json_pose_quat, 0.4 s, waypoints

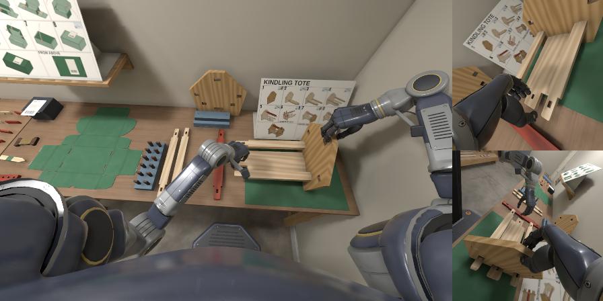R 445 -343 1128, 0 3 -100, 4 100 3, 12, tips 15 32 124, 25 59 125, 7 59 125, -10 42 56, -22 42 51. L 403 -32 979, -1 -3 -100, -79 61 -1, 41, tips 15 -19 124, 21 -74 125, 4 -75 126, -12 -75 122, -28 -77 109. Base. Head 4 60. Camera 98 4 1604, 50 3 -87, 6 -100 0
{"right": {"position": [0.445, -0.343, 1.128], "rotation": [0.001, 0.020, 1.000, 0.017], "gripper": 0.012, "thumb": [0.015, 0.032, 0.124], "index": [0.025, 0.059, 0.125], "middle": [0.007, 0.059, 0.125], "ring": [-0.010, 0.042, 0.056], "little": [-0.022, 0.042, 0.051]}, "left": {"position": [0.403, -0.032, 0.979], "rotation": [0.012, 0.439, -0.899, 0.012], "gripper": 0.041, "thumb": [0.015, -0.019, 0.124], "index": [0.021, -0.074, 0.125], "middle": [0.004, -0.075, 0.126], "ring": [-0.012, -0.075, 0.122], "little": [-0.028, -0.077, 0.109]}, "base": [0.000, 0.000, 0.000], "head": [0.061, 1.048]}

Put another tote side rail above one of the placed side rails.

{"right": {"position": [0.445, -0.345, 1.122], "rotation": [-0.004, 0.016, 1.000, 0.012], "gripper": 0.000, "thumb": [0.019, 0.063, 0.111], "index": [0.021, 0.043, 0.118], "middle": [0.005, 0.045, 0.117], "ring": [-0.010, 0.043, 0.056], "little": [-0.021, 0.041, 0.052]}, "left": {"position": [0.421, 0.057, 0.968], "rotation": [0.008, 0.302, -0.953, 0.007], "gripper": 0.042, "thumb": [0.016, -0.018, 0.124], "little": [-0.028, -0.076, 0.109]}, "head": [0.058, 1.047]}
